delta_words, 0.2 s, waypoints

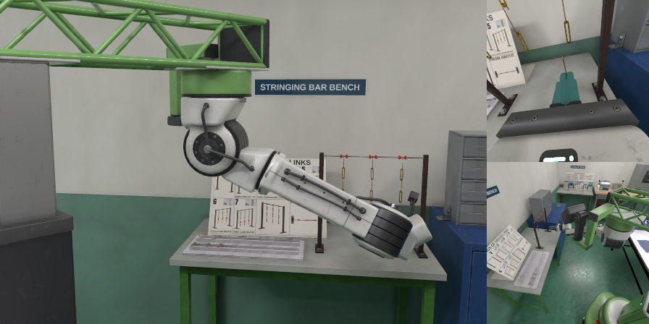R 476 397 1458, 14 14 98, 99 0 -14, 0. Base. Camera 1337, 0 14 99, 100 0 0

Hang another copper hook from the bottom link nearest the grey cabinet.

R right 14 up 2 away 18 tipaway 0 B500500500
